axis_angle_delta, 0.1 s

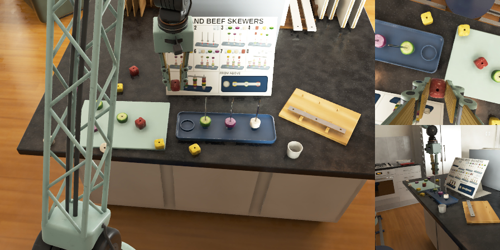R 690 -124 169, 2 1 -100, -14 99 1, 30. Camera -220 -251 1018, 65 6 -76, 9 -100 -1

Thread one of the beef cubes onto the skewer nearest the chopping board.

position: -1.8 -3.6 3.2; rotation: -0.07 0.48 -0.87 2.3; gripper: 2.7
